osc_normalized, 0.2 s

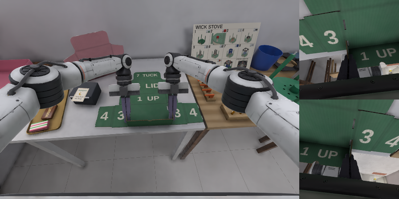R 445 -106 54, -62 -2 -79, 4 -100 -1, 2. L 436 103 53, -62 -3 -79, 5 -100 0, 2. Base. Head 0 52. Camera 144 0 569, 62 0 -78, 0 -100 0

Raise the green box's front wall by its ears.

[-0.007, 0.001, 0.003, -0.005, -0.004, -0.008, 1.00, -0.006, 0.000, 0.002, 0.002, 0.000, -0.007, 1.00, 0.000, 0.000, 0.000, 0.000, 0.000]
